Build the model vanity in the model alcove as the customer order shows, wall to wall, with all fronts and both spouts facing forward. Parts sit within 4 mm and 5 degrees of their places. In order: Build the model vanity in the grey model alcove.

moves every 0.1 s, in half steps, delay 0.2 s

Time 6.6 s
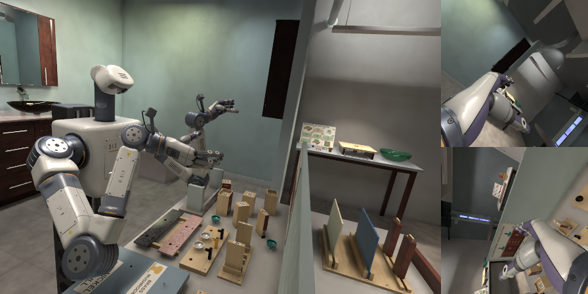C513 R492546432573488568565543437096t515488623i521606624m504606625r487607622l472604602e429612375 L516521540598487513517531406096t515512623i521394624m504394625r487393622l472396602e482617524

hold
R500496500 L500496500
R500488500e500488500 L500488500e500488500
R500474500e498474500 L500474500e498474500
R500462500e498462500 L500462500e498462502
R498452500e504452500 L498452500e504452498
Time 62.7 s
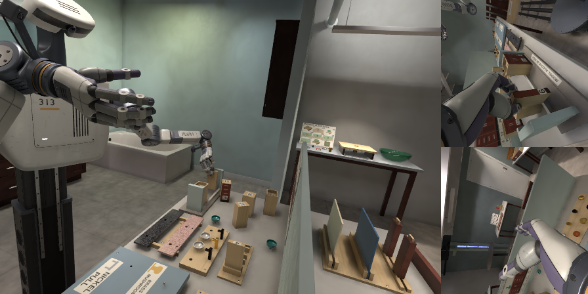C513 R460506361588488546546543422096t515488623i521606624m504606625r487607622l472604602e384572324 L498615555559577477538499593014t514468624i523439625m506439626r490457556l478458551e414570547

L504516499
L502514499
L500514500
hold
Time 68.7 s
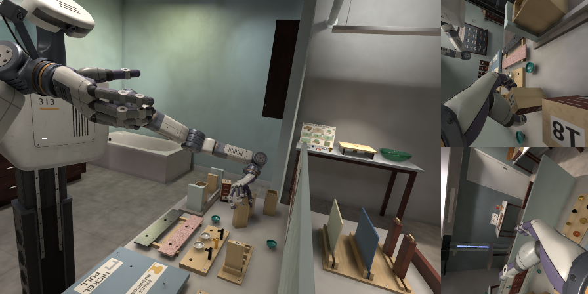C513 R460506361588488546546543422096t515488623i521606624m504606625r487607622l472604602e384572324 L534623483518587453594500535063t515492624i524415625m506414625r490459566l478461560e472565518

Lt501488499i499504500m500503499r500500499l501499498
Lt502475496i499510499m500509498r500500497l501500497
Lt503468493i498516498m500514497l501500497
Lr500500497l501500497
Lt503467492i498520497m500517496r500500497
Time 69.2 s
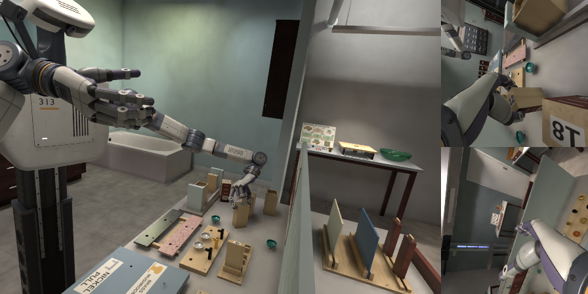C513 R460506361588488546546543422096t515488623i521606624m504606625r487607622l472604602e384572324 L534623483518587453594500535050t515485624i524420625m506420625r490459564l479461558e472565518

Ll500500498
Lt503467491r500500497l500500498
Li499518496l500500498
L500490500t502469492i499517497m499514496r500499497l500499498
L500470500t502470493i499516497l500499498
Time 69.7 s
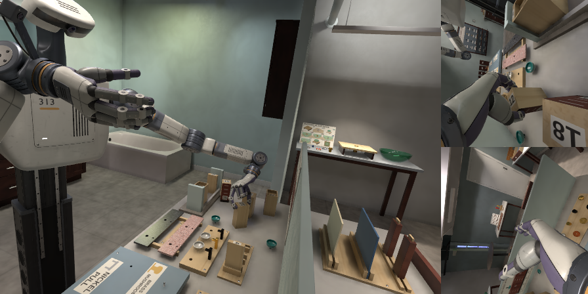C513 R460506361588488546546543422096t515488623i521606624m504606625r487607622l472604602e384572324 L534623483518587453594500535049t515485625i524421626m507421625r490460560l479461554e472565518

L497456503500490500500t502471493m499513497r500499498
L491452507500474500500t502472494i498515498r500499499l500499499
L483458515500464500500t502473494m500512497
L477462521498460501500t502474494i499514497r499499499l500499499
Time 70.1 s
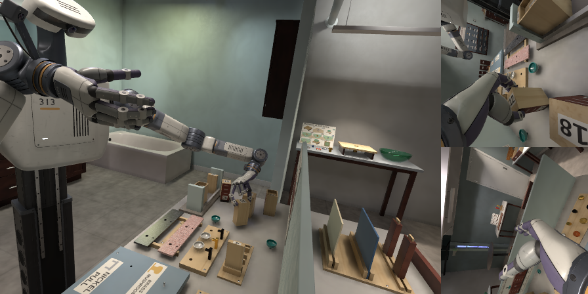C513 R460506361588488546546543422096t515488623i521606624m504606625r487607622l472604602e384572324 L534618483519587454593500537049t515485624i524421626m506421625r490459557l478460552e471563521

L473472524498462501500r499499499e435484566
L472478526498462501500t502474495i499514498e431496557
L469486529500462500500t502472494i498514498
L467488532500460500500
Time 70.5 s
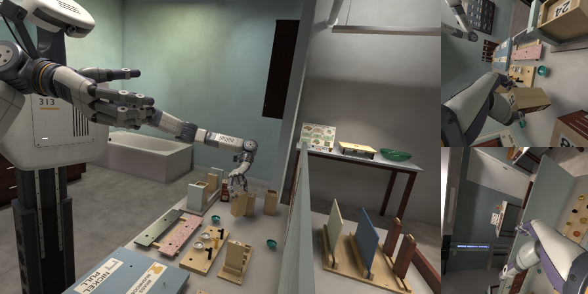C513 R460506361588488546546543422096t515488623i521606624m504606625r487607622l472604602e384572324 L530610488530587460579500561049t515486624i524421625m507421625r490458556l478459551e460558535

L466490534500460500500
L468492534500460500500t502471494i499516498m499513497r500499500
L468494534500460500500
L469496531500462500500
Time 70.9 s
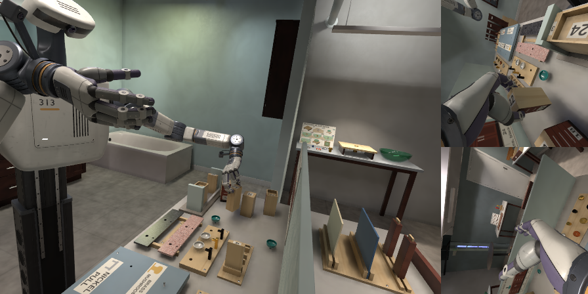C513 R460506361588488546546543422096t515488623i521606624m504606625r487607622l472604602e384572324 L524608494540587471559500581049t515485624i524421625m507421625r489458556l478458551e444561544

L469496531499462498500
L469498531499462498500e425516508
L468498534500460500500e427510506
L470498533500460500500t502472494i498515497e430510503
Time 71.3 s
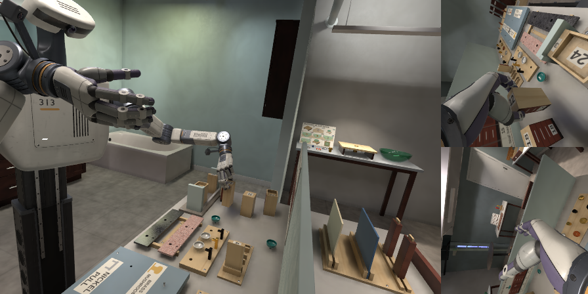C513 R460506361588488546546543422096t515488623i521606624m504606625r487607622l472604602e384572324 L518607501547587483534500594049t515485624i524421626m506421625r490457556l478458551e427567546

L470498533500462500500
L472498533500462500500
L474496532500460500500e438518486
L474498534500460500500e443534474
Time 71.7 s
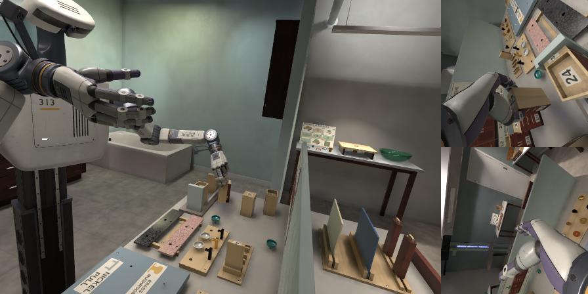C513 R460506361588488546546543422096t515488623i521606624m504606625r487607622l472604602e384572324 L511607509550587497505500600049t515486624i524421626m506421625r490457556l478458551e412569547

L474498534500462500500e447530475
L475498536500462500500
L477496537500460500500
L479498537500460500500
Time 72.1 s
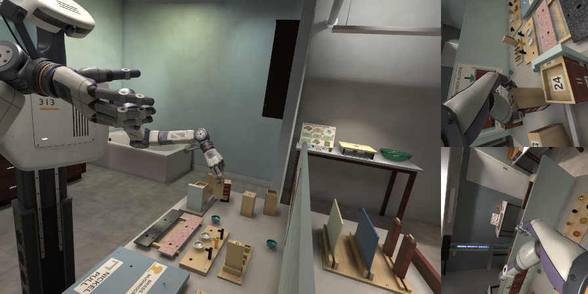C513 R460506361588488546546543422096t515488623i521606624m504606625r487607622l472604602e384572324 L506606517549587511477500597049t515486624i524421625m506421625r490457556l478458551e400575543

L484496538500462500500
L484498538500462500500
L486498539500460500500
L488496541500460500500
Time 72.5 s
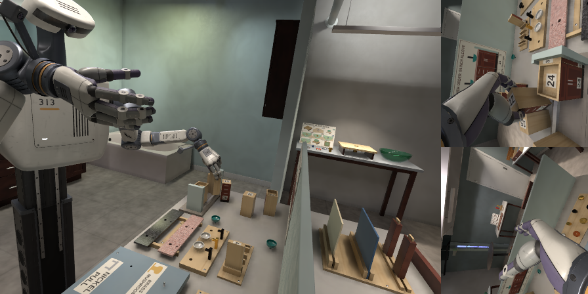C513 R460506361588488546546543422096t515488623i521606624m504606625r487607622l472604602e384572324 L501606525543587525450500587049t515486624i524421625m506421625r490457556l478458551e391576540

L489498543500462500500
L488502541500462500500
L490506540500462500500
L492512540502460499500
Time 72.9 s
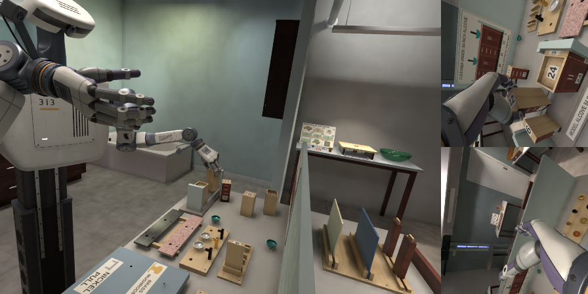C513 R460506361588488546546543422096t515488623i521606624m504606625r487607622l472604602e384572324 L498605534535587536428500569049t515486624i524421625m506421625r490457556l478458551e387579537

L493520533502460499500
L496532522500462500500
L497528511500470500500
L499516504
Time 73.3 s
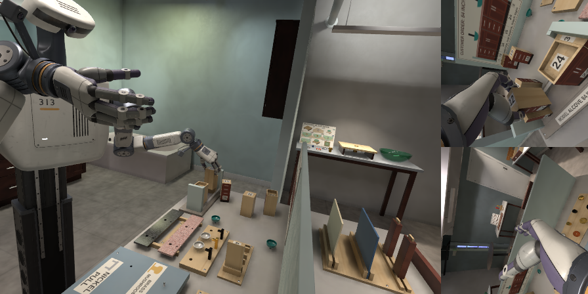C513 R460506361588488546546543422096t515488623i521606624m504606625r487607622l472604602e384572324 L496608543523587544411500546049t515486624i524421625m506421625r490457556l478458551e385584531

hold
hold
hold
L503510503501500502500
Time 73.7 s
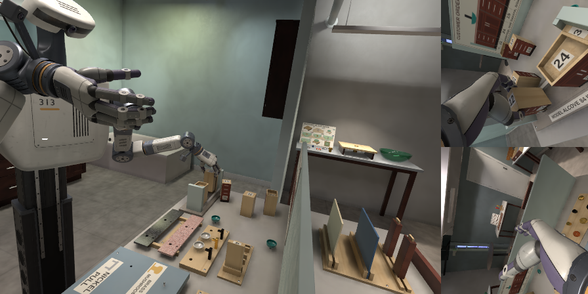C513 R460506361588488546546543422096t515488623i521606624m504606625r487607622l472604602e384572324 L495612545517587547406500533049t515486624i524421625m506421625r490457556l478458551e386588527

L505520509501498504500
L505524509
L504520505
L501516502
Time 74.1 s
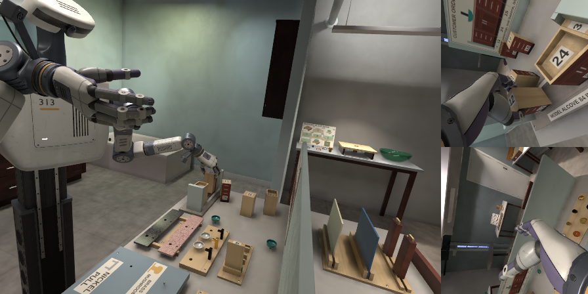C513 R460506361588488546546543422096t515488623i521606624m504606625r487607622l472604602e384572324 L496615546515587547406499533049t515486624i524421625m506421625r490457556l478458551e387589527

L502512501
L505508509501500498500
L507504519503500497500
L508502523504500499500
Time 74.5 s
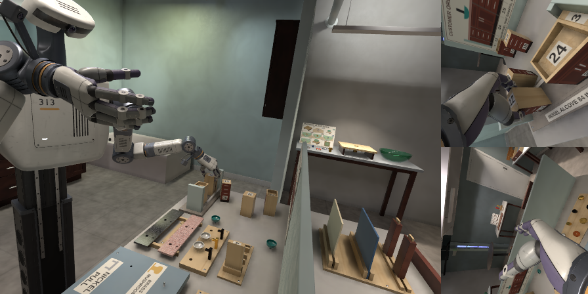C513 R460506361588488546546543422096t515488623i521606624m504606625r487607622l472604602e384572324 L497618547515587548405499533049t515486624i524421625m506421625r490457556l478458551e387589526

L508500523
L508498521
L506498521
L505498519
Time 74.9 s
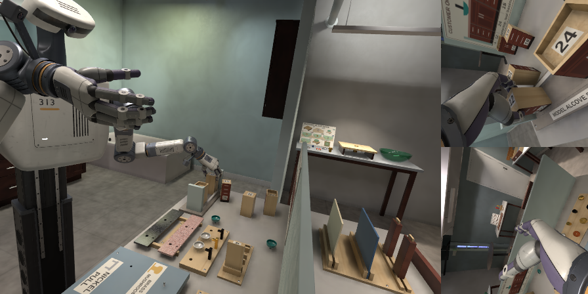C513 R460506361588488546546543422096t515488623i521606624m504606625r487607622l472604602e384572324 L498619551516586549405499533049t515486624i524421625m506421625r490457556l478458551e389589528

L505500517
L506500515e508502500
L506500513
L505500511t501471493
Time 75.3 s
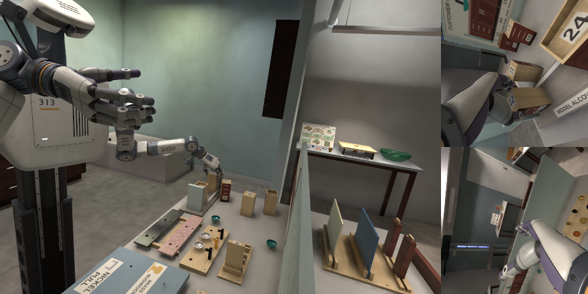C513 R460506361588488546546543422096t515488623i521606624m504606625r487607622l472604602e384572324 L499619555516586549405499533049t515486624i524421625m506421625r490457556l478458551e390588530

L505500509
L504504505
L501506502
hold
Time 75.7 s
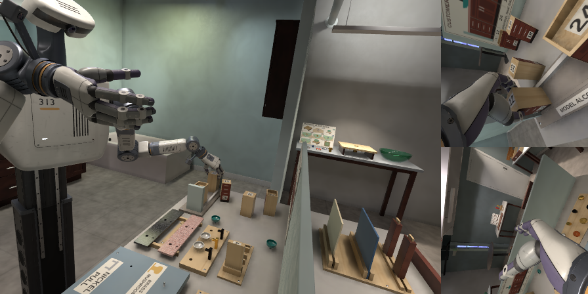C513 R460506361588488546546543422096t515488623i521606624m504606625r487607622l472604602e384572324 L501619557516586549405499533049t514486624i524422625m506421625r490457556l478458551e391588530

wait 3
L501502502t501485498i500508499m500506499
Lt500501500i500501500m500501500
Lt500502500i500498500m500498500
Lt500503500i499496500m500496500
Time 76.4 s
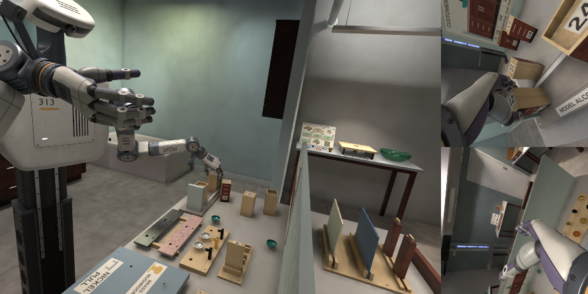C513 R460506361588488546546543422096t515488623i521606624m504606625r487607622l472604602e384572324 L501620557516586549406499533050t514486624i524421625m506421625r490457556l478458551e391588530

Lt500508500i500491500m500491500r500501502l500501501
Li500493500m500494500r500500504l501502505
Lt500504500i500497500m500497500r500501504l501501504
Lt501500500r501503504l501502504
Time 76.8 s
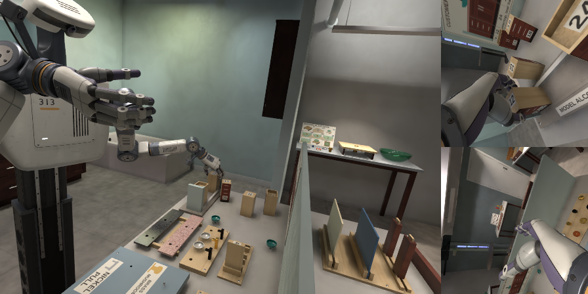C513 R460506361588488546546543422096t515488623i521606624m504606625r487607622l472604602e384572324 L501620558516586549405499533063t514493625i524414626m506414625r490457557l478459551e391588530

Lt501498500r500502504l500501504
Lr500501505l500500504
Lt500499500
hold
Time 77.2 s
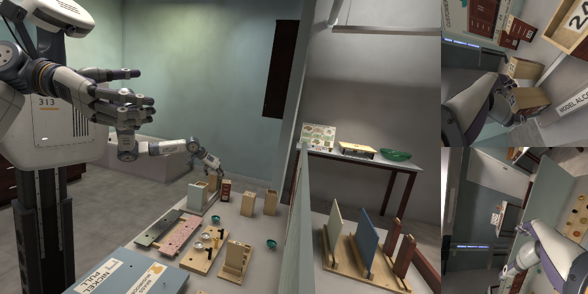C513 R460506361588488546546543422096t515488623i521606624m504606625r487607622l472604602e384572324 L501620558516586549405499533066t515494624i524413625m506413625r490460563l478461557e391588530

hold
L498472492
L501446483502500499500t500502500i500498500m500498500
L524436468506498498500
L552444454510496497500
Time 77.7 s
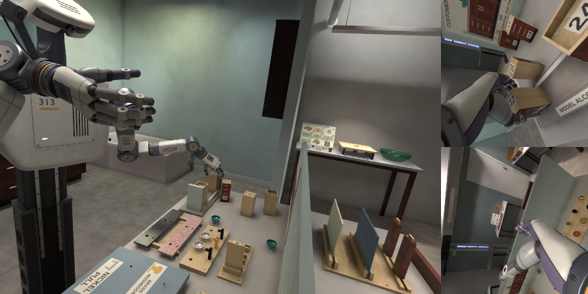C513 R460506361588488546546543422096t515488623i521606624m504606625r487607622l472604602e384572324 L500618557516586549405499533065t515493624i524413625m506413625r490460566l478461559e391587530

L578462443509496495500
L592484441509496495500
L598496443512496497500
L598500443512496497500
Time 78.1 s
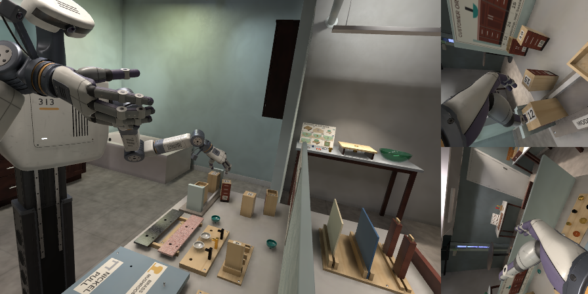C513 R460506361588488546546543422096t515488623i521606624m504606625r487607622l472604602e384572324 L510607549517582554405499531069t515495624i524411626m506411625r490460566l478461559e401588532

L598504443512496497500
L598504443511496495500
L598504443511496495500
L598504443512496497500
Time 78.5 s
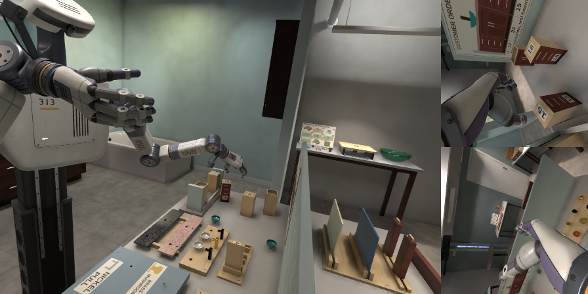C513 R460506361588488546546543422096t515488623i521606624m504606625r487607622l472604602e384572324 L530606537517577561404499528069t515495624i524411626m506411625r490460566l478461559e423591528

L598506443512496497500
L597506446511498495500
L595510446511498495500
L592516451510496497500
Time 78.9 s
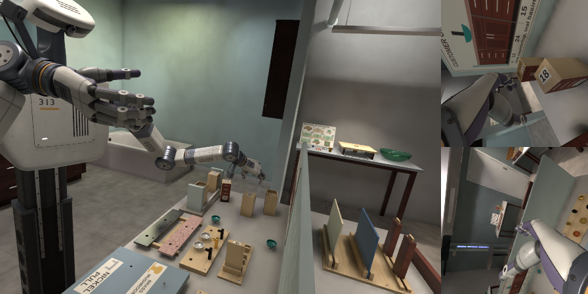C513 R460506361588488546546543422096t515488623i521606624m504606625r487607622l472604602e384572324 L551607526516571568403499524069t515495624i524411626m506411625r490460566l478461559e444590520

L579530463508498498500
L557538480508500498500
L529530492503500497500
L508512498
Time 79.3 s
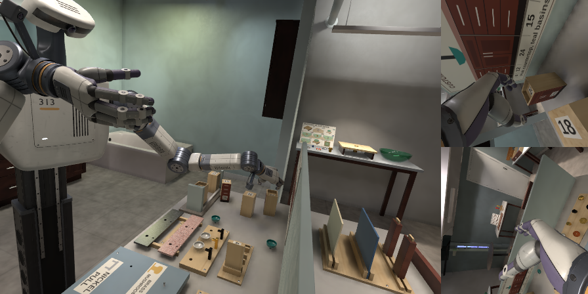C513 R460506361588488546546543422096t515488623i521606624m504606625r487607622l472604602e384572324 L570610516515566574402499521069t515495624i524411626m506411625r490460566l478461559e461586507

hold
hold
hold
L502502499
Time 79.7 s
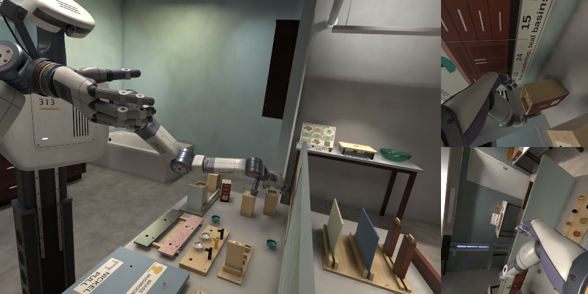C513 R460506361588488546546543422096t515488623i521606624m504606625r487607622l472604602e384572324 L574613516516564575402500521069t515495624i524411626m506411625r490460566l478461559e463586504

L502506501
L503526510
L505546517
L505552519
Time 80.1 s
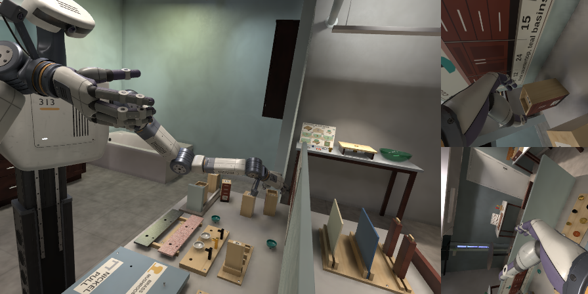C513 R460506361588488546546543422096t515488623i521606624m504606625r487607622l472604602e384572324 L574614516516564575402500521069t515495624i524411626m506411625r490460566l478461559e463586503

L504542515
L503524510
hold
L500500500
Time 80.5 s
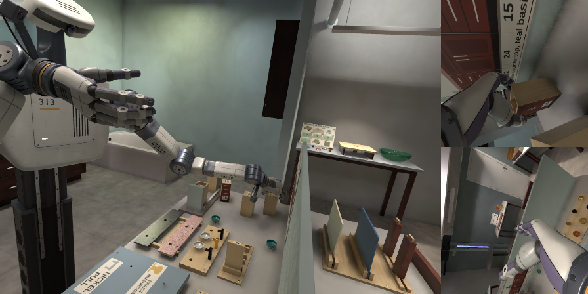C513 R460506361588488546546543422096t515488623i521606624m504606625r487607622l472604602e384572324 L575623519516564575402500521069t515495624i524411626m506411625r490460566l478461559e463587502

Lt500494500i500505500m500506500
Lt500488500i500512500m500512500
L500500500t500488500i500512500m500512500
Lt500499500i499500500m500501500
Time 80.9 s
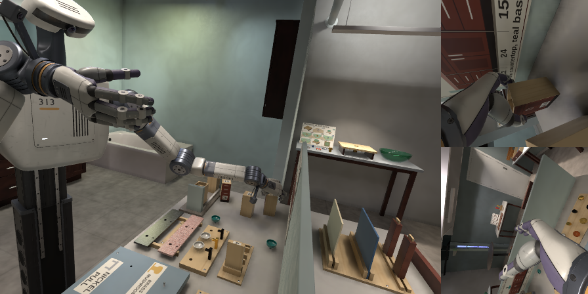C513 R460506361588488546546543422096t515488623i521606624m504606625r487607622l472604602e384572324 L575624519516564575402500521067t515494624i524412626m506412625r490460566l478461559e463587502

Lt500491499i499502500m500503499r500500499
Lt501478497i499509499m500509498r500500497l501500498
Lt502468493i499516498m499515496
Lm499515496r500500497l501499497
Lt503467491i499518497m499519495r500500497
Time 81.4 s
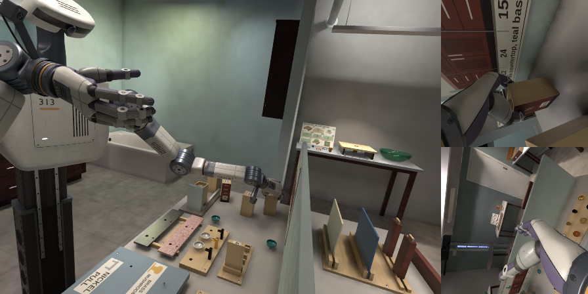C513 R460506361588488546546543422096t515488623i521606624m504606625r487607622l472604602e384572324 L575624520516564575402500521050t515485624i523420626m507420625r490460564l478461559e463587502

Ll500500498
Lr500500497l500500498
Ll500500498
Lt502469492m500518495r500499497l500499498
Lt502470493i499517497m500517496l500499498
L500490500t502472493i499516497m500516496r500499498l500499498
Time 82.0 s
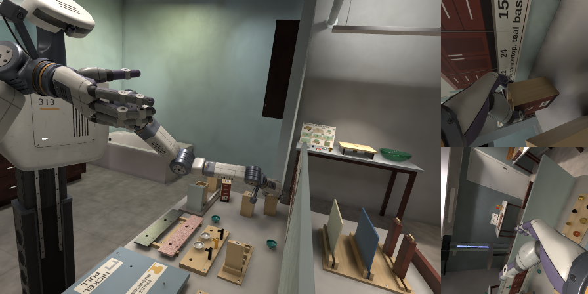C513 R460506361588488546546543422096t515488623i521606624m504606625r487607622l472604602e384572324 L575624520516564575402500521049t515484624i524420626m506420625r490459559l478460553e463587502

L500470500t502473494i499515498l500499498
L500446500t501474495i498514498m499515497r500499499
L500424500500502500500t501475495m499514497
L498406501i499513498r499499499
L498394501500502500500t500475495m499513497r499499499
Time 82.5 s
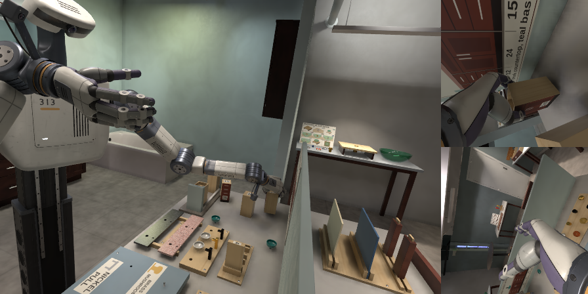C513 R460506361588488546546543422096t515488623i521606624m504606625r487607622l472604602e384572324 L575619519516564575402500521049t516485625i524421626m507421625r490458557l478458551e463586504

L492392502500504500500t500474494
L483392505t500472494i499514498m499514496
L461406511501502502500
L435422518500502500500t501470493i498515498m500515496
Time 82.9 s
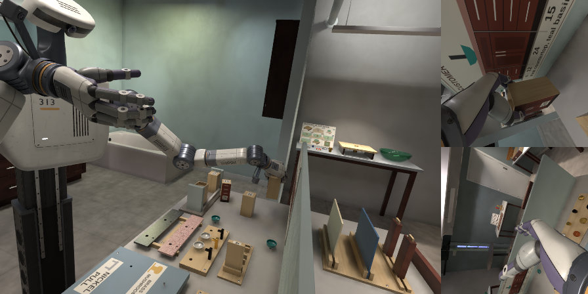C513 R460506361588488546546543422096t515488623i521606624m504606625r487607622l472604602e384572324 L575596520518564574403500524049t516485625i524421626m506421626r490457556l478458551e465580510

L411448525500504500500
L400472528
L394488530501502502500
L392498530501502502500
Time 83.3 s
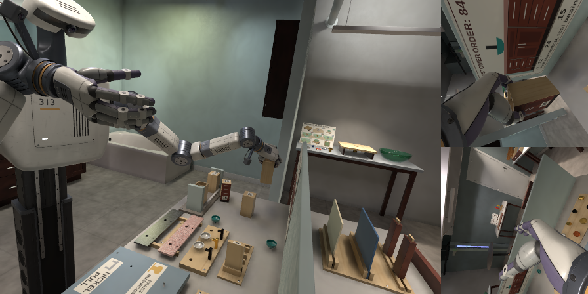C513 R460506361588488546546543422096t515488623i521606624m504606625r487607622l472604602e384572324 L563582523520565574403500526049t516485625i523421626m507421625r490457556l478458551e458581518

L394500530500502500500
L394500530500502500500
L391502533501502502500
L391502533501502502500t501471493
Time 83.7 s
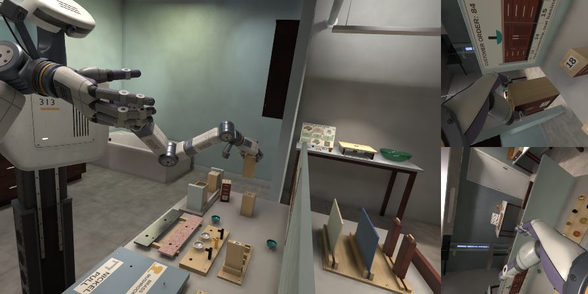C513 R460506361588488546546543422096t515488623i521606624m504606625r487607622l472604602e384572324 L541581529522564573404500528049t516485625i523421626m507421625r490457556l478458551e441587525

L391504533
L393506532500502500500
L396518529
L400534528501502502500
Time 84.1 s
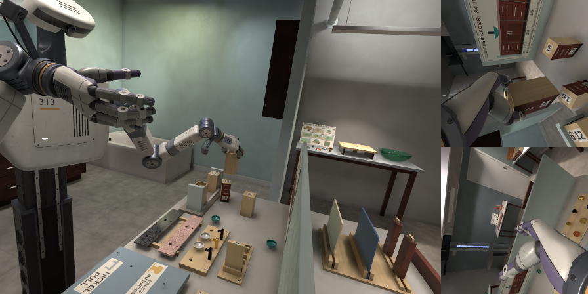C513 R460506361588488546546543422096t515488623i521606624m504606625r487607622l472604602e384572324 L519581535523564573405500531049t516485625i523421626m507421625r490457556l478458551e420592527

L415558524501502502500t500472493i499514497m499514496
L441580519500502500500
L468594511498502501500
L487598504
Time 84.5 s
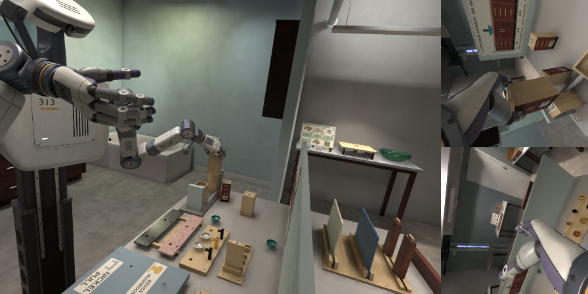C513 R460506361588488546546543422096t515488623i521606624m504606625r487607622l472604602e384572324 L499588541525564572406500533049t516485624i523421626m507421625r490457556l478458551e394594523

L498588499501502502500
L499572498e480512466
L499546498500502500500e489508476
L499520498e495504489
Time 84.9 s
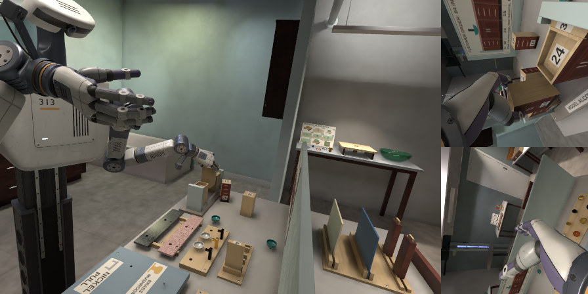C513 R460506361588488546546543422096t515488623i521606624m504606625r487607622l472604602e384572324 L494609542526565572406499534049t515486624i523421625m507421625r490457556l478458551e381597512

Le498500499
hold
hold
L502510506501500498500
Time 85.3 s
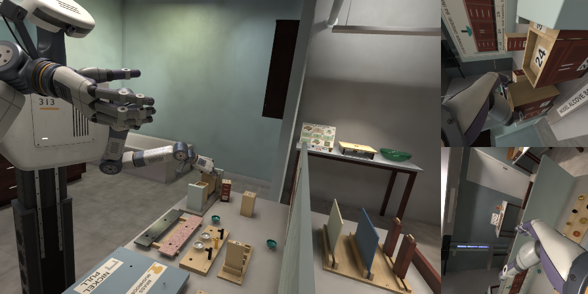C513 R460506361588488546546543422096t515488623i521606624m504606625r487607622l472604602e384572324 L494613542526565571406499535049t515486624i523421625m507421625r490457556l478458551e381598510

L505520509503500497500
L504524507
L503520503
L502516501
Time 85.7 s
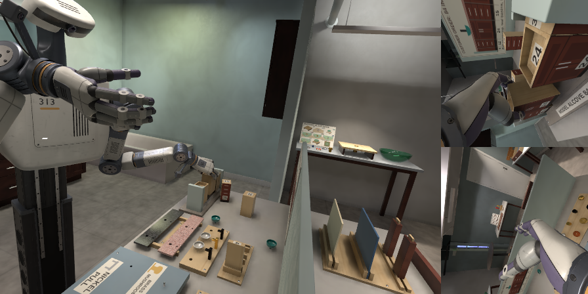C513 R460506361588488546546543422096t515488623i521606624m504606625r487607622l472604602e384572324 L495616543527564572406500535049t515486624i523421625m507421625r490457556l478458551e380598509

L502510501
L502508501504500499500
L503506503
L502508501504500499500
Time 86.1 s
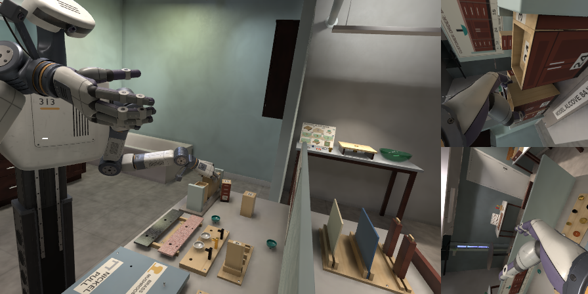C513 R460506361588488546546543422096t515488623i521606624m504606625r487607622l472604602e384572324 L496619544527564572406500535049t515486624i523421625m507421625r490457556l478458551e381599508

L501508502t501471493i499514498m499515496
hold
hold
hold
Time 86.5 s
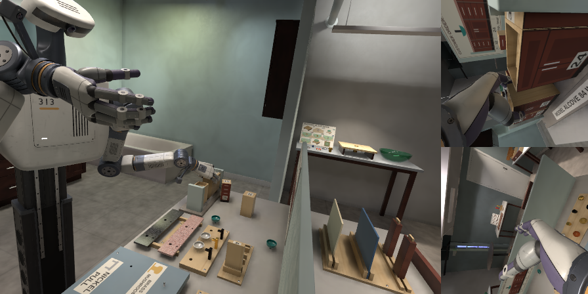C513 R460506361588488546546543422096t515488623i521606624m504606625r487607622l472604602e384572324 L496621544527561574406500535049t515486624i524421625m506421625r490457556l478458551e381599507

Lt501478496i499510499m500511497
Lt500492499i500504499m500504499
Lt500501500i500499500m500499500
Lt500503500i500497500m500497500
Lt499505500i500495500m500495500
Lt499508500i500492500m500491500r500501504l500502504
L500502500t499505500i500495500m500495500l500501503
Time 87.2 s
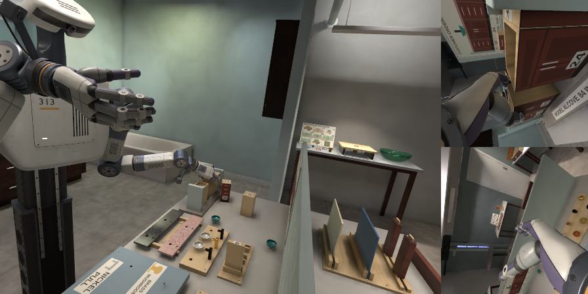C513 R460506361588488546546543422096t515488623i521606624m504606625r487607622l472604602e384572324 L496621544527561574406500535054t516488624i524419625m507419625r490457556l478458551e381599507

Lt500502500i500498500r500502507l501502505
Lr500500504l501500503
Lt500499500r500500503l500500503
Lr500500502l500500502
